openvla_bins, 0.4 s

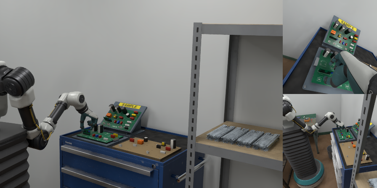R -302 194 1986, -15 95 29, 72 -10 69, 26, tips 15 18 124, 15 75 125, 7 44 74, -10 39 66, -21 39 59. Base. Camera 590, 3 -98 -18

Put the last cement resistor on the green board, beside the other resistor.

157 126 109 127 152 132 70 128 128 128 128 128 128 128 128 129 128 129 128 128 128 128 128 128 128
